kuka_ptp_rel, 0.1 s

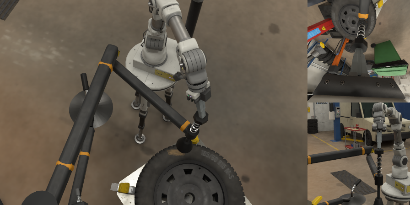R joints -12 9 26 73 6 75 -32, 421 323 1449, 22 38 -90, -92 39 -6, 0. Torso joints 415. Camera 861 247 2378, -40 -10 -91, -37 93 6

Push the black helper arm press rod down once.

PTP_REL {A1 -0.25, A2 0.02, A3 0.04, A4 -3.69, A5 -0.19, A6 3.58, A7 0.60}
GRIP(0.8)
